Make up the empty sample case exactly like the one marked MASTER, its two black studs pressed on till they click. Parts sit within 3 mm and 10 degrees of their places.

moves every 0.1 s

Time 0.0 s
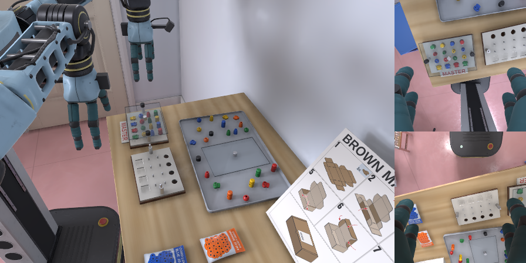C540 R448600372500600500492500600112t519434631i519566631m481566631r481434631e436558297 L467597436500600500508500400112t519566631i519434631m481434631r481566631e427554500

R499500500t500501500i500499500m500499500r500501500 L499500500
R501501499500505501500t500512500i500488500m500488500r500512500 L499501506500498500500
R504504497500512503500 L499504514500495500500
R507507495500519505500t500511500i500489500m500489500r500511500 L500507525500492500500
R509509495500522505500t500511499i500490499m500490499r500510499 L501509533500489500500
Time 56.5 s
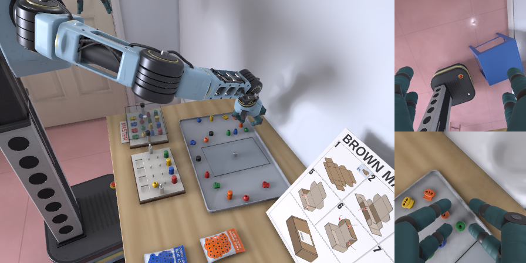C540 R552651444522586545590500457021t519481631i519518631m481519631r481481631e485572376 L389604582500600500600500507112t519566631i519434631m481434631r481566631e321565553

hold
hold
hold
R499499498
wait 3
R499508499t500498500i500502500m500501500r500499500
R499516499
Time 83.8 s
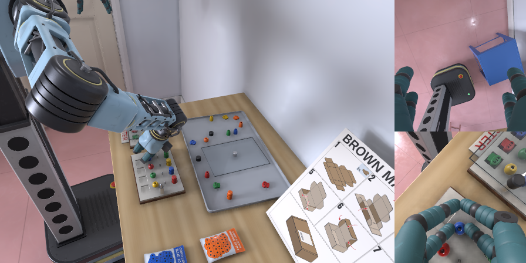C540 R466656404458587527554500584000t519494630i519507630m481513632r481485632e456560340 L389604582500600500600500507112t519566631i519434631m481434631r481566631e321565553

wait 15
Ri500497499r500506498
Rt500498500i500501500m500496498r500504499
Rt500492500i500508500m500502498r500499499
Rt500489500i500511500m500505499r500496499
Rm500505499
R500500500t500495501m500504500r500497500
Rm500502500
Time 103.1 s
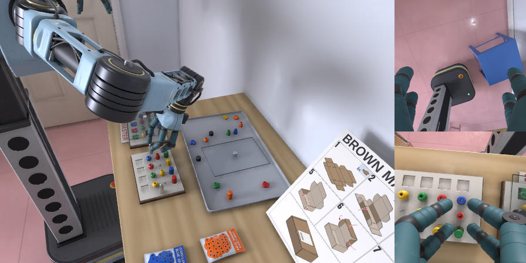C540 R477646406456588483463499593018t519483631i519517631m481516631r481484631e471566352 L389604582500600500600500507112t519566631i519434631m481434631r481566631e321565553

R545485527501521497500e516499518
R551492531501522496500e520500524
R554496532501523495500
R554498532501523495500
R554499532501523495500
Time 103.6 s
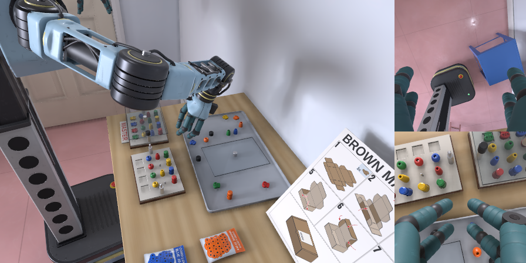C540 R499643419457590498494500600018t519483631i519517631m481516631r481484631e478566362 L389604582500600500600500507112t519566631i519434631m481434631r481566631e321565553

R554500532500523495500
R554501533500523495500
R554503533500523494500
R552505531500522494500e515505542
R548508528499521495500
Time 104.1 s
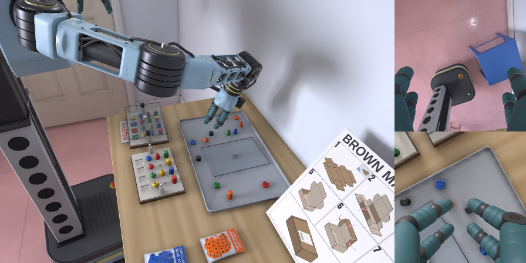C540 R521644433463592510527500596018t519483631i519517631m481517631r481484631e486569377 L389604582500600500600500507112t519566631i519434631m481434631r481566631e321565553

R538513523499518495500
R526519516499515496500
R514519509499510497500
R507513503
R502507500500502498500
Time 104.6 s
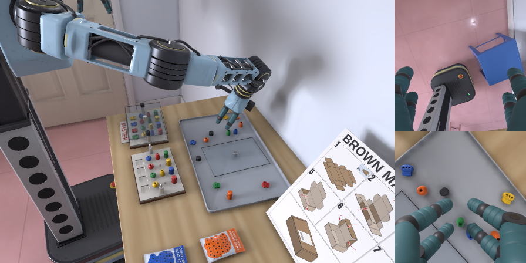C540 R530650438468594515542500591018t519483631i519517631m481517631r481484631e488573390 L389604582500600500600500507112t519566631i519434631m481434631r481566631e321565553

hold
hold
hold
R500509499t500499500i500501500m500502500r500498500
R500517499500501500500
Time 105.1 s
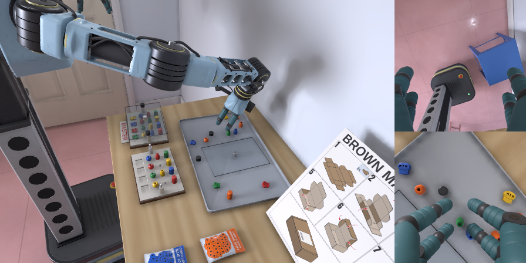C540 R531651438469594515542500591018t519483631i519517631m481517631r481483631e488573390 L389604582500600500600500507112t519566631i519434631m481434631r481566631e321565553

R499521499t500499500m500501500
R499519498
R499513499
hold
hold
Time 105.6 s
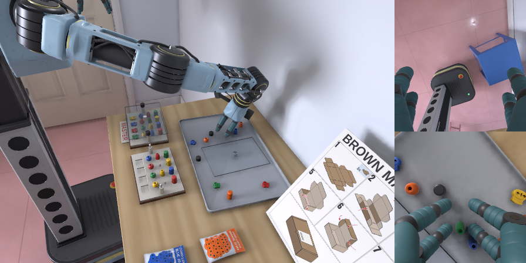C540 R531659438469594515543500590020t519482631i519518631m481518631r481482631e487577393 L389604582500600500600500507112t519566631i519434631m481434631r481566631e321565553

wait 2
Rt500505500i500494500m500495500r500506500
hold
Rt500505500i500494500m500495500r500506500
Rt500505500i500494500m500495500r500506500
Rt500505500i500494500m500495500r500506500
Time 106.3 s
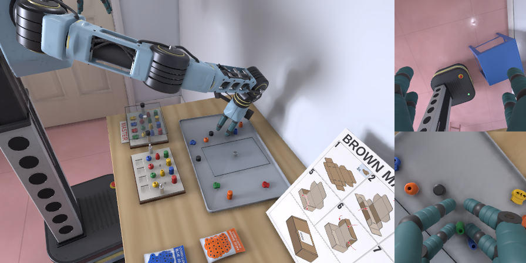C540 R531659438469594515543500590007t519488631i519511632m481513631r481487632e487577393 L389604582500600500600500507112t519566631i519434631m481434631r481566631e321565553

Rt500505500i500494500m500500499r500501500
Rt500505500i500495500m500500499r500500499
Rt500502499i500497498m500495498r500507497
R499496499t500504498i500493496m500489497r500512496
R499489499t500502498i500495497m500491498r500509497
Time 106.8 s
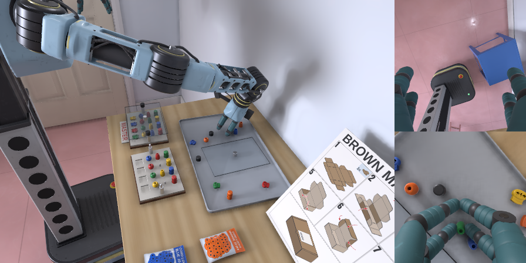C540 R531658438469594515543500590000t519493631i519506631m481513631r481489632e487577393 L389604582500600500600500507112t519566631i519434631m481434631r481566631e321565553

R496479497i500496498m500493498
R491468493
R479466485500499500500e497478459
R466471474e491478447
R454482466500498501500
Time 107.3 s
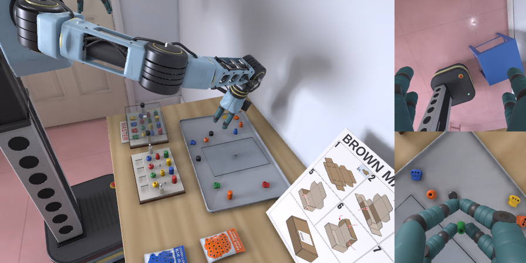C540 R525647435470594514543499590000t519493630i519506631m481513632r481489632e486570380 L389604583500600500600500507112t519566631i519434631m481434631r481566631e321565553

R447490461
R444495460
R444498460500499502500
R444499460500498502500
R444500460
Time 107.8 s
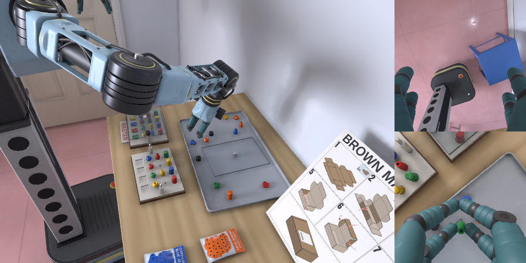C540 R506645420470594514541499591000t519493630i519506631m481513632r481489632e474565356 L389604582500600500600500507112t519566631i519434631m481434631r481566631e321565553

R444500460
R444501460500499501500
R446504461500498501500t500501499i500497498
R451507465
R460512472
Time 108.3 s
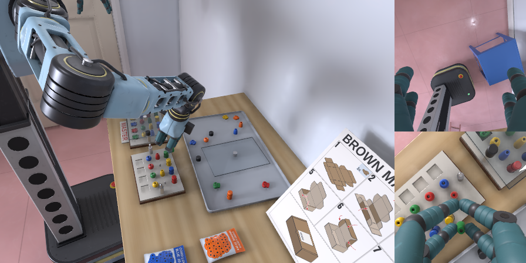C540 R481646403470594514539499592000t519492630i519506630m481513632r481489632e457559341 L389604582500600500600500507112t519566631i519434631m481434631r481566631e321565553

R472518480i500497499
R484518488t500502500
R493513494
hold
hold
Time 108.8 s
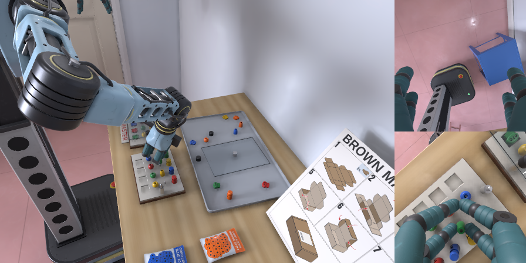C540 R474652398469594513539500592000t519492631i519506630m481513632r481489632e454558339 L389604582500600500600500507112t519566631i519434631m481434631r481566631e321565553

Rt500502499
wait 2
R499501499
R499503499
R499506499
R500508499
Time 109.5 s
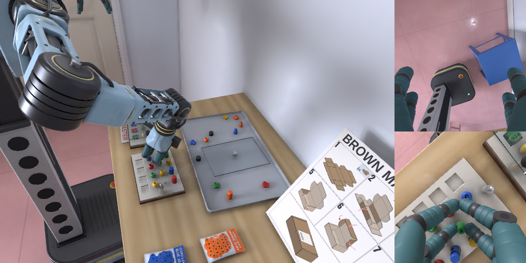C540 R474653397469594513539500592000t519493630i519506630m481513632r481489632e454558339 L389604582500600500600500507112t519566631i519434631m481434631r481566631e321565553

R500509500
R500508500
R499506500
R499503499
hold
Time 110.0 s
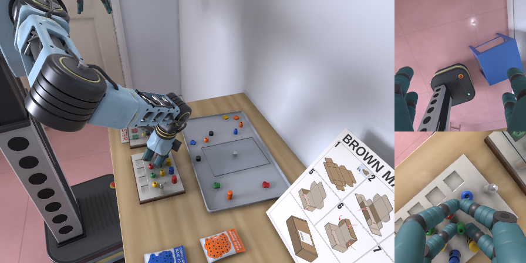C540 R474656397469594513539500592000t519493630i519506630m481513632r481489632e455559340 L389604582500600500600500507112t519566631i519434631m481434631r481566631e321565553

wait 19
Rt500500499i500499499m500495498r500505498
Rt500495500i500505500m500499499r500500499
Rt500492501i500510501m500503499r500495499
Rt500492501i500510501m500503499r500495499
Rm500503500r500495500
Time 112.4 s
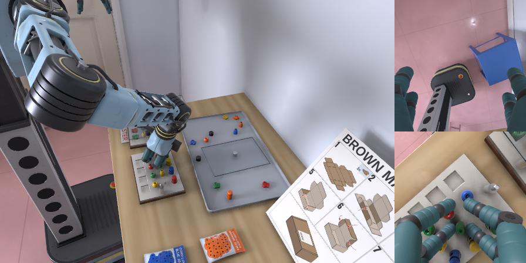C540 R474656397469594513539500592009t519487631i519512631m481515631r481486631e455559340 L389604582500600500600500507112t519566631i519434631m481434631r481566631e321565553

Rr500498500
Rm500501500
hold
R499494500
R500487500
R505477503500503501500
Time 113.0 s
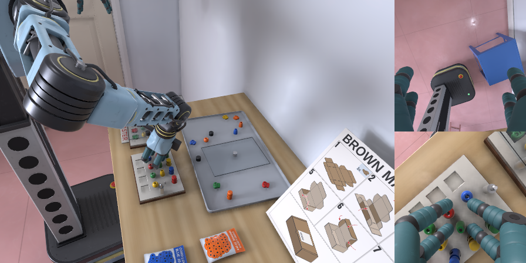C540 R474654397469594513539500592017t519483631i519517631m481517631r481484631e455559339 L389604582500600500600500507112t519566631i519434631m481434631r481566631e321565553

R512469508500508502500
R525470517501513503500
R537477526502517503500
R547486533502519503500
R552493535502520503500
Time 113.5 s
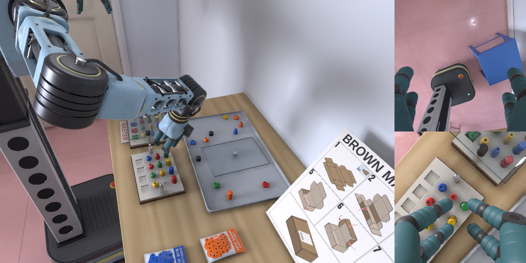C540 R485644405469593520555500584017t519483631i519517631m481517631r481484631e458560341 L389604582500600500600500507112t519566631i519434631m481434631r481566631e321565553

R553496536503520503500e534512526
R553498536503520502500e534508529
R553498536503520502500e532508531
R553498536503520501500e529509532
R553499536503521501500e528509534
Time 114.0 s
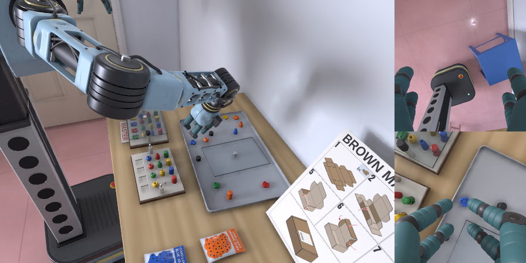C540 R505643419471591531574501567017t519483631i519517631m481517631r481484631e472564354 L389604582500600500600500507112t519566631i519434631m481434631r481566631e321565553

R553500536503521501500
R554501535504521501500
R553501534504520500500
R549505532504519500500
R544509529503518500500
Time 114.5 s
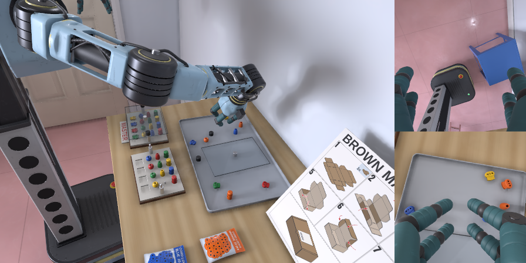C540 R528643434479588542590501543017t519483631i519517631m481517631r481484631e483569370 L389604582500600500600500507112t519566631i519434631m481434631r481566631e321565553

R533515521502515499500
R521520513502512499500
R511517506
R504511502
R501505500500502499500
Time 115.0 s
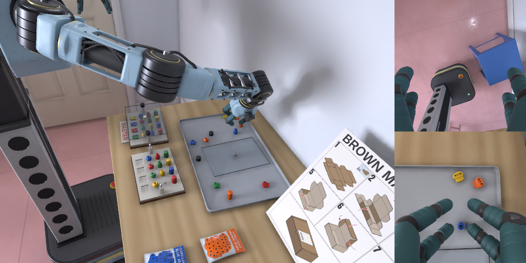C540 R540650442486586548596501526017t519483631i519517631m481517631r481484631e485574380 L389604582500600500600500507112t519566631i519434631m481434631r481566631e321565553

hold
hold
hold
R499508498t500499500i500501500m500501500r500498500
R499516498500500499500
